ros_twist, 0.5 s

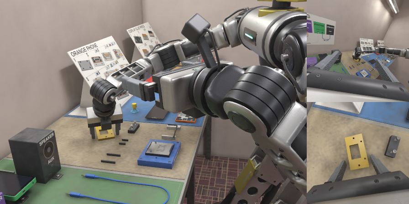R 544 -135 18, 16 -46 -87, -95 -31 -1, 72. L 334 289 332, 55 -83 -7, -83 -56 5, 110. Base. Camera 316 776 466, 6 -94 -35, -100 -4 -5

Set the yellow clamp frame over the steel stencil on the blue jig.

right_twist: {linear: {x: 0.000, y: -0.001, z: -0.001}, angular: {x: 0.00, y: 0.00, z: 0.00}}
right_gripper: {position: 0.045}
left_twist: {linear: {x: 0.000, y: 0.000, z: 0.000}, angular: {x: 0.00, y: 0.00, z: 0.00}}
left_gripper: {position: 0.110}
cmd_vel: {linear: {x: 0.000, y: 0.000}, angular: {z: 0.000}}
